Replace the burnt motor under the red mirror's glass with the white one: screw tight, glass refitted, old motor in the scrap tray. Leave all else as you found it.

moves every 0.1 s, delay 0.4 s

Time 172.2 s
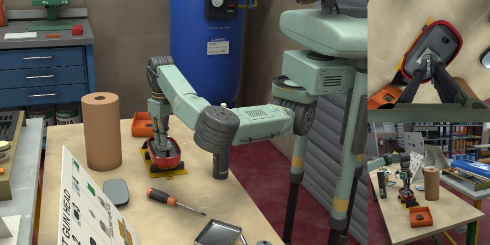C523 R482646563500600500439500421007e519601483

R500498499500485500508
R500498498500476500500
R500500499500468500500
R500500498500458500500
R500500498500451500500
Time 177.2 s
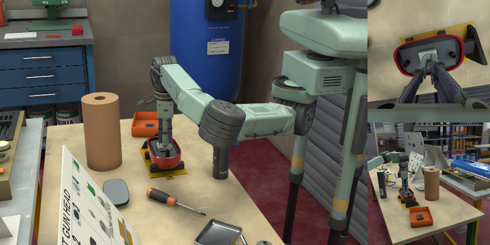C523 R484646562500600500503500600007e522597481

hold
hold
hold
R501500500500500500511
hold
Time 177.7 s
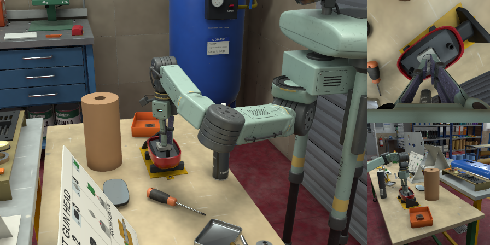C523 R484646562500600501530500595007e522599481

hold
hold
hold
hold
R499491496500501499528
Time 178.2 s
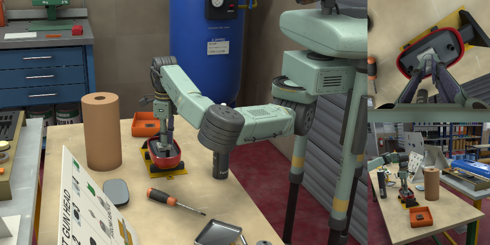C523 R484645562500600501527500596015e522599481

R499484490499502498500e509482497
R498484473498504497500e519477491
R498490456497506496500
R497497444496507495500e530491480
R497501441496507495500e532489482
R496504441495507495500e528493485
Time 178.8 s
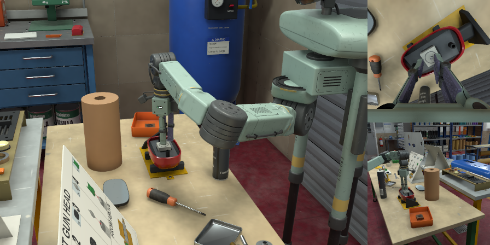C523 R484641559501600499529500596028e523596480

R496506442495508495500e524498487
R496511443495508495500e523492491
R497514449495507496500e520492493
R498518461495506497500
R499520474496505498500
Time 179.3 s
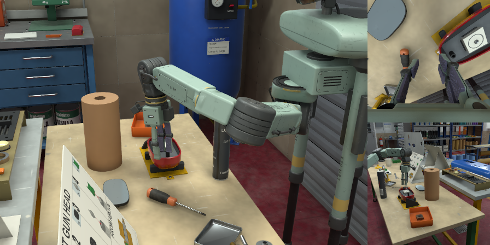C523 R483640534508599493539503592046e538590472

R499517487
R500510496499501500500
R500505500
R500503500
hold
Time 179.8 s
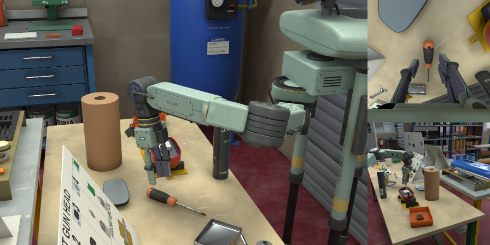C523 R481649510514598484551507586046e546590468

hold
hold
hold
hold
hold
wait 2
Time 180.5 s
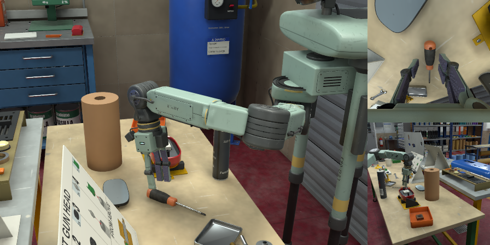C523 R481651510514598484551507586046e546591467

R500500501
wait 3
R500508500
R500516500
R500519500
R499517500
R500514500
R500512500
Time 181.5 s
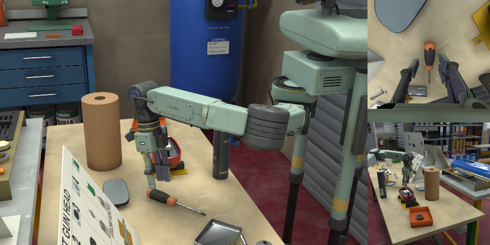C523 R481652510514598483551507586046e546592467

R500508500
R500505500500500500460
R500502500500500500460
R500501500500500500460
R500501500500500500461
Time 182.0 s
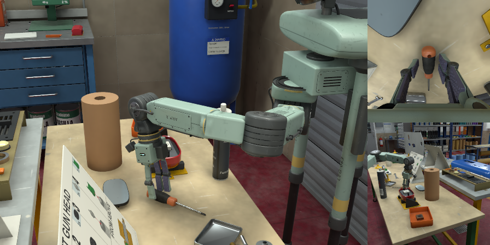C523 R481661510514598483551507586046e545596466

hold
hold
hold
hold
R500494500
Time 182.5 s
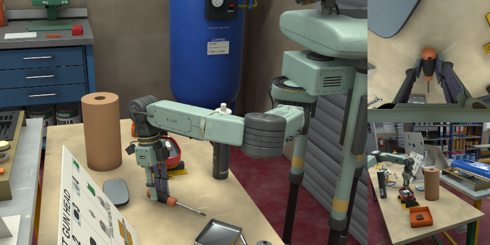C523 R481662510514598483551507586031e545596466

R500487500501501500500
R499481500503505504500
R499479501505508508500
R499477501508511511500
R499477501509512511500
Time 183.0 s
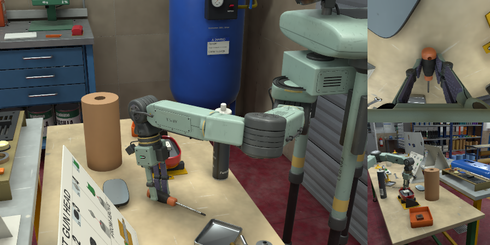C523 R481661510514598484551507586030e545596466

R499478502510512511500
R499478502510512511500
R499477502511512510500
R499477503512513510500
R500478504512513509500
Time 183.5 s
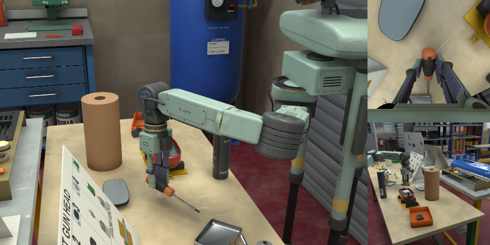C523 R480651510499600493562506578030e555595463

R500477504512513509500
R499477505513513508500
R499477505513512507500
R500478506513512507500
R500478507514513507500
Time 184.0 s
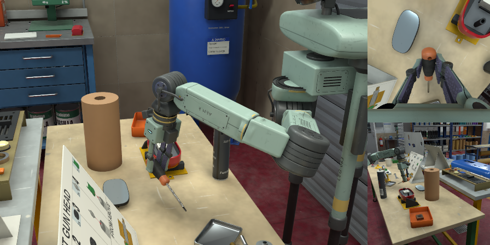C523 R480639512482597514577505564030e566603458

R500478508514513506500
R500479508514512505500
R500478509514513505500
R500479510514513504500
R500479511514513503500
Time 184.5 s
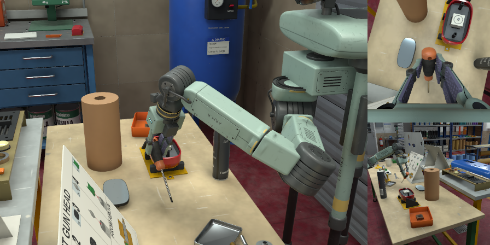C523 R480628514475589538588504548030e569614457

R501480513515513503500
R501480514515513503500
R501482515515513502500
R501483517515513501500
R501486518515512500500
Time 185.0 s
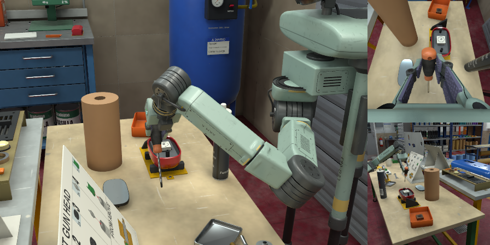C523 R480616519481573566597502525030e564622458

R501487519515513499500
R501489521515513499500
R501491522515513499500
R501492523514512498500
R501493532511509498500
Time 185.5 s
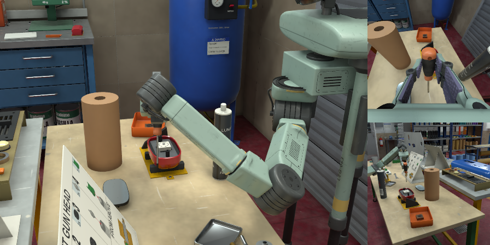C523 R481607527497552585600501503030e554630461

R501495541507506499500
R502497547
R501500545
R501506534501500500500
R500511520
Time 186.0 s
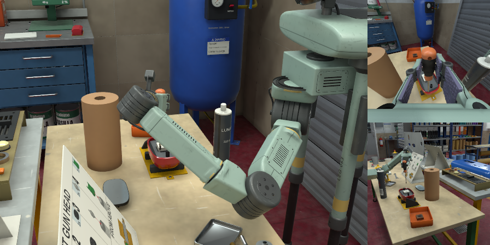C523 R481602539517529594598500482030e542638468

R500511509e503506501
R500507503
R500504500
hold
hold
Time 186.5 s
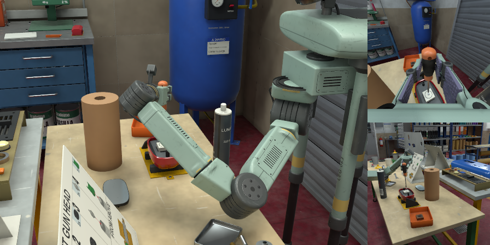C523 R482604559520526594598500479030e537641472

hold
R500500500
hold
hold
Re504493495
Re510480488
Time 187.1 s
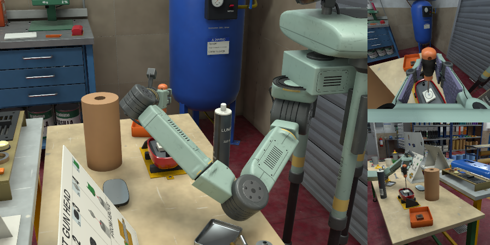C523 R482606559520526594598500479030e537642472

Re515468483
Re516463484
Re515461486
Re515460489
Re514459491
Re513458494
Re512459496
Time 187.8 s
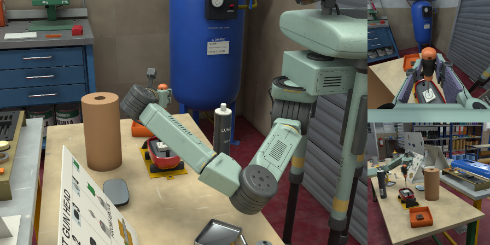C523 R482606559520526594598500479030e542631466

Re508468499
hold
hold
hold
hold
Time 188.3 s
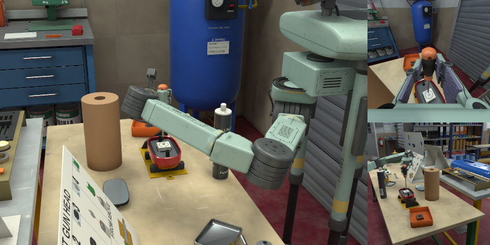C523 R482606559520526594598500479030e549611462

hold
R501501500
R501502499
R502503499
R501503498
R501504499
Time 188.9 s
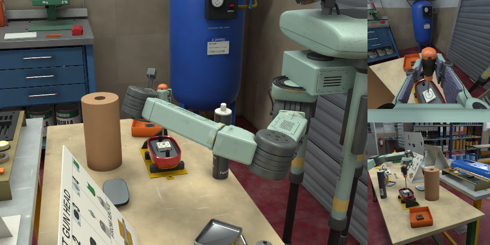C523 R482606559520526594598500479030e549607462

R500504499
R500505500
R500505500
R500505500
R500505500
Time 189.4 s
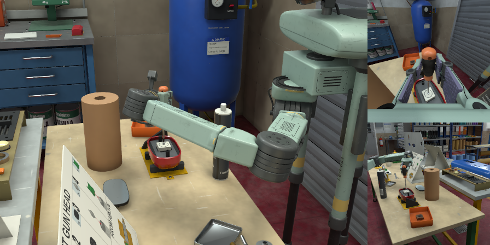C523 R483608559520526594598500479030e550608462

R500500500
R500499500
hold
hold
hold
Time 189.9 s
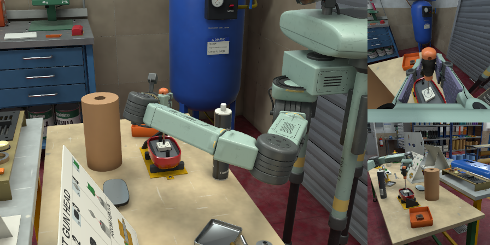C523 R483609559520525595598500479030e550609462

hold
R499501500
R499503499500503500500
R498503499500509500500
R497503500500516500500
R497503501499519500500
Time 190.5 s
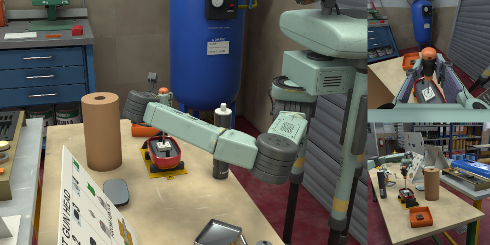C523 R483609559520526594598500479030e550609462

R498503501499520500500
R498501501499520501500e464496522
R498501502499519500500
R498501502499520500500
R499501502500520500500
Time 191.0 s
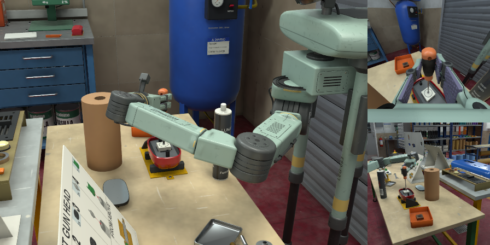C523 R482609559541525588591500458030e539611467

R499501501500520500500
R499501501500518500500
R500501501500512500500e482498518
hold
hold
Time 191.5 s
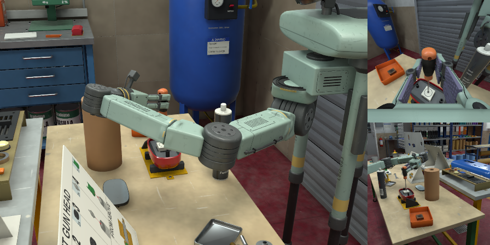C523 R481609559568526569571500430030e521610479

hold
hold
Re497508502
Re497514502
Re496519503
R500499501500498499500
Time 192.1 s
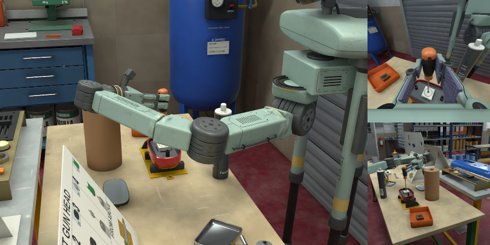C523 R480609560576527559561501421030e514609486

R501495501500495499500
R501491500500493499500
R502490500501492500500
R501494500501488500500
R501498499500484500500
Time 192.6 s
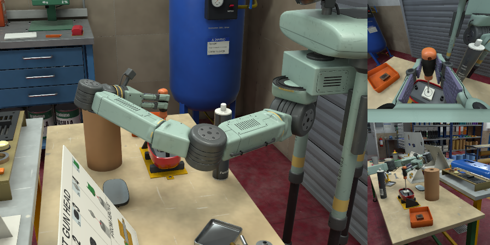C523 R480609560576527559561500421030e513615487

R501499498500481500500
R502500498500480500500
R502500498500480500500
R502500498500480500500
R502500499500480500500e538501478
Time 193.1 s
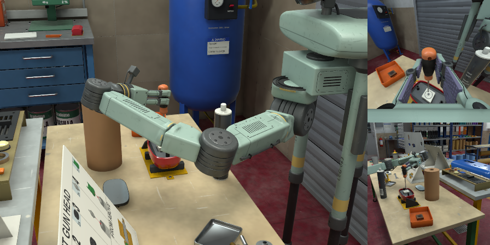C523 R481606560566526570573500431030e521615479

R502500499501480500500
R502500499501479500500
R502500499500480500500
R503500499500480500500
R503499500500480500500e541494488
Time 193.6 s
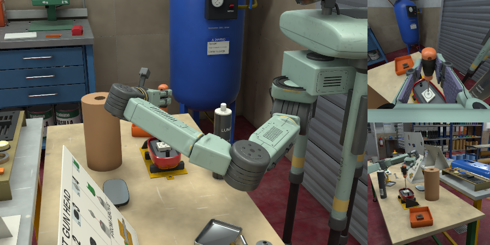C523 R482606559535526590593500463030e538617467

R503499500500480500500
R502500500500481499500
R502500500500480500500
R502500500500480500500
R502500500500480500500e540476499
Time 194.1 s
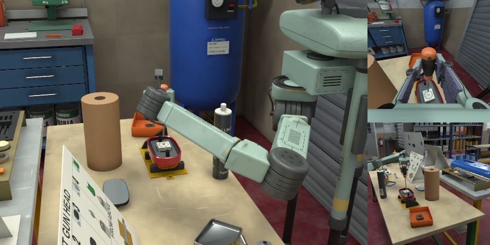C523 R483606559501526597600500499030e559617459

R501500501500480498500
R500500501500480498500
R499500501500481498500
R498500500500482498500
R499499500500484498500
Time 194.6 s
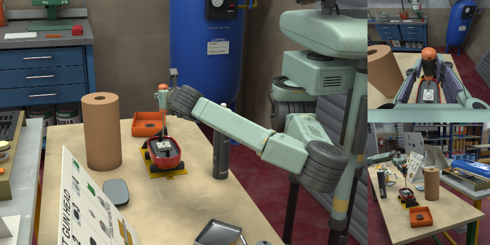C523 R484606559468526591594500533030e579609456

R499499500500488499500
R499500500500492499500
hold
R500500500500498500500
hold
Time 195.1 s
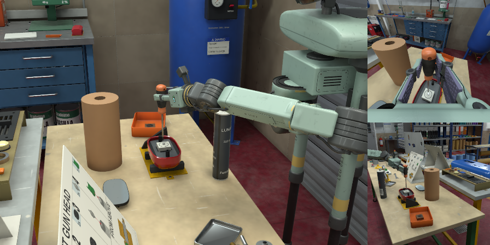C523 R484606560441528576578497562030e594588461

hold
hold
hold
R500502500500500499500
R501504500499500499500
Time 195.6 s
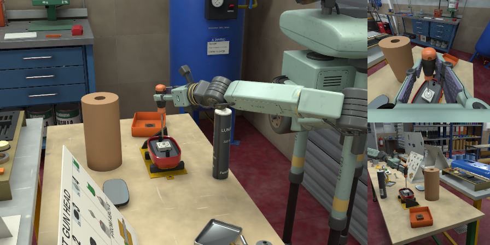C523 R484606560435529571573496568030e597580465

R501505500499500499500
R500505500
R500505500
R500505500
R500505500
R500505500
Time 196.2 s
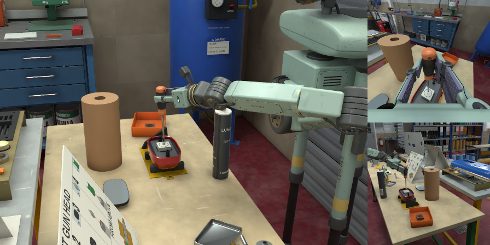C523 R484608560436530570573496568030e597580465

R500500500
R500499501
hold
R500499500
hold
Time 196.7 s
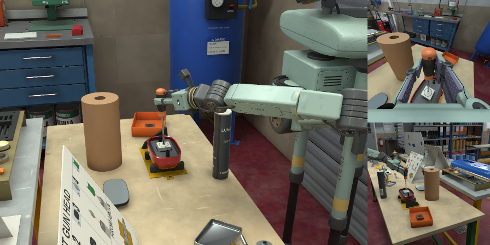C523 R484609560436530570573496568030e596581464

hold
R500500500500501500500
R500502499500502500500
R501502499500505501500
R501502499500509501500
R501502500499512501500
